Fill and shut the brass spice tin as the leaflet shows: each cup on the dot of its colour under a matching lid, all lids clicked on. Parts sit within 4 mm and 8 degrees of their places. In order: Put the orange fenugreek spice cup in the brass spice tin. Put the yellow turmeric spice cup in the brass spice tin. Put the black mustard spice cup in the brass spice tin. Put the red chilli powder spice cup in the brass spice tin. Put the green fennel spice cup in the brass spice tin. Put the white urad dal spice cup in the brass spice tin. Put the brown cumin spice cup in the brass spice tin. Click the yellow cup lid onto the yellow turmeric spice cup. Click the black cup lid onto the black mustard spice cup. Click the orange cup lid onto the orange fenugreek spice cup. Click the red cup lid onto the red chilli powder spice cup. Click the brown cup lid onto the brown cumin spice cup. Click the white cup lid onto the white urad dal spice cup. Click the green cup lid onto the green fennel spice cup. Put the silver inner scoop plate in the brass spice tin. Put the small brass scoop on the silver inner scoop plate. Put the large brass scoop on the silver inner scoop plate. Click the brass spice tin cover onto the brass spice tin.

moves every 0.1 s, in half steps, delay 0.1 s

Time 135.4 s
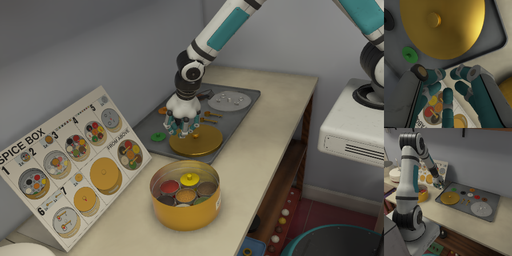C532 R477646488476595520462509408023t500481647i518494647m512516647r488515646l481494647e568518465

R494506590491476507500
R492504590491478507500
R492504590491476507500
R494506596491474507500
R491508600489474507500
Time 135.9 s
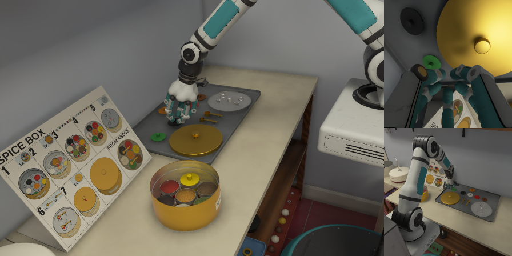C532 R474648513467594504483499402023t500481647i518494647m512516646r488515646l481494647e567522480

R492508598489474505500
R493506588489476505500
R495502564493484505500
R500500540496490504500
R500498518
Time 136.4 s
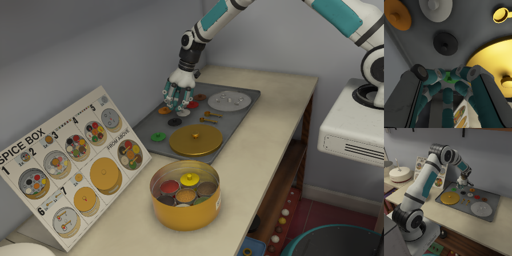C532 R472650535464592489503489401023t500481647i518494647m512516646r488515646l481494647e564533497

hold
hold
hold
hold
R502510504
R499526510
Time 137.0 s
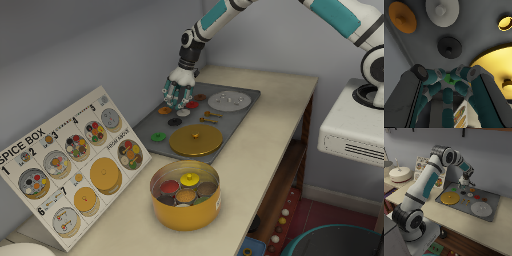C532 R471650539463592486506488401023t500481647i518494647m512516646r488515646l481494647e564535498

R494546517
R492560521
R494556515
R499542508
R502528502
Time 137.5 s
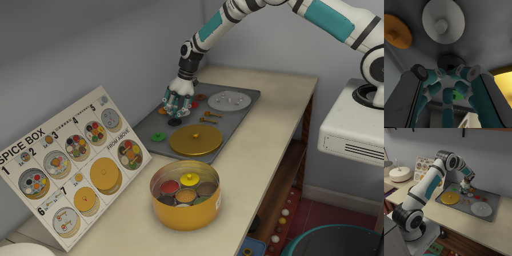C532 R469663543463592486506488401023t500481647i518494647m512516646r488515646l481494647e559544503

R502520500
R502510500
R502504498
hold
Rt500502500i502499502m499499500r501499500l502501500
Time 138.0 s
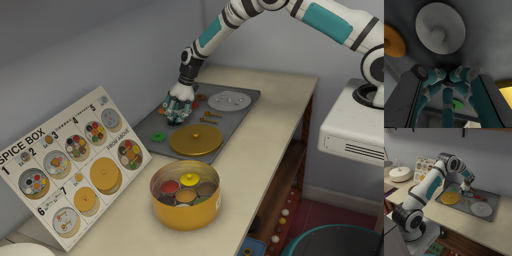C532 R469668543463592487506488401023t500481647i516495645m512516646r488515646l481494647e558547504

Rt500505500i498500502m497496500r503496500l505502500
Rl505502500
Rt500505500i498500501m497496500r503496500l506502500
Rt500505500i497501501m497496500r500500499l501500500
Rt500505500i496501501m497496500r500500499l501500499
Rt500505500m497496500
